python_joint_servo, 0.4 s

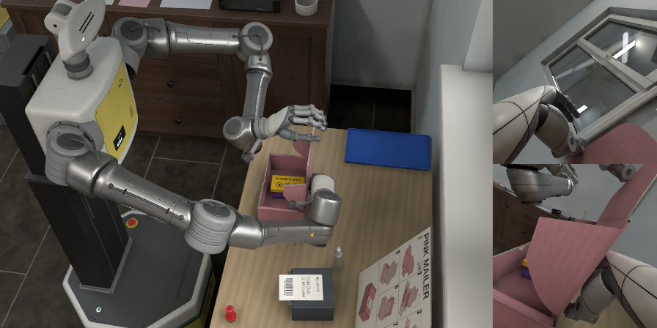R joints 75 30 -102 54 -14 51 90, 664 19 799, -19 24 -95, 3 97 24, 41, tips 14 22 134, 25 79 135, 7 80 135, -12 80 131. L joints 66 41 -91 111 -44 -95 109, 671 55 1044, 96 0 -28, -28 -1 -96, 38, tips 14 -24 134, 25 -79 136, 6 -79 135, -11 -79 131. Torso joints 666. Base. Camera 777 -1094 2259, -17 63 -76, 98 19 -6
right.servo_j([1.313, 0.529, -1.786, 0.944, -0.237, 0.894, 1.572])
right.gripper.move(0.041)
right.move_thumb(0.014, 0.022, 0.134)
right.move_index(0.025, 0.079, 0.135)
right.move_middle(0.007, 0.080, 0.135)
right.move_ring(-0.012, 0.080, 0.131)
left.servo_j([1.151, 0.707, -1.585, 1.935, -0.771, -1.663, 1.896])
left.gripper.move(0.038)
left.move_thumb(0.014, -0.024, 0.134)
left.move_index(0.025, -0.079, 0.136)
left.move_middle(0.006, -0.079, 0.135)
left.move_ring(-0.011, -0.079, 0.131)
torso.move(0.666)
base.move(0.000, 0.000, 0.000)

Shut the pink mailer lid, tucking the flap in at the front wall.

right.servo_j([1.313, 0.528, -1.787, 0.941, -0.236, 0.897, 1.572])
right.move_thumb(0.014, 0.023, 0.134)
right.move_index(0.024, 0.079, 0.135)
left.servo_j([1.140, 0.695, -1.611, 1.940, -0.810, -1.704, 1.892])
left.gripper.move(0.042)
left.move_thumb(0.014, -0.020, 0.134)
